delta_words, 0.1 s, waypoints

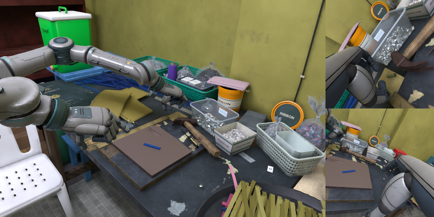R -135 336 493, 18 92 34, 93 -27 24, 65, tips 15 -10 122, 16 103 119, 7 36 87, -9 31 79, -19 32 71. L 64 453 883, 12 98 18, -96 16 -21, 9, tips 18 -28 104, 18 -67 105, 6 -36 87, -9 -31 78, -19 -32 70. Camera 511, 1 45 89, 100 -2 0

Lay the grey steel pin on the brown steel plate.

R right 0 tipaway 0 open 1t500500500i501500500m500500500r500500500l501500500 L right 11 down 14 away 3 tipaway 4 cw 2 tipleft 6 close 1t500500500i500500500m500500499r500500499l500500500
